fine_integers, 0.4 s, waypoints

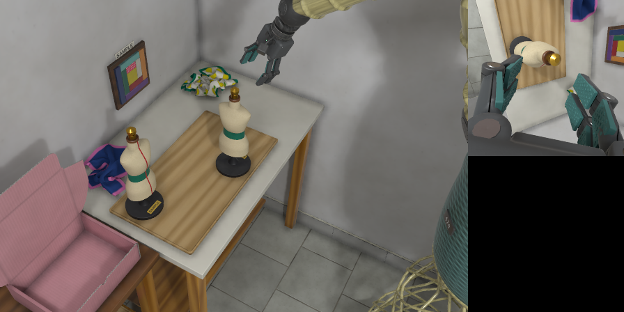R 658 -454 437, 38 -15 -91, 57 -74 36, 71. Base. Camera 695 712 1276, 1 -70 -72, -100 -3 1
65783,-45381,43686,26583,9649,4529,7061,0,0,0

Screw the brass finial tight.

done
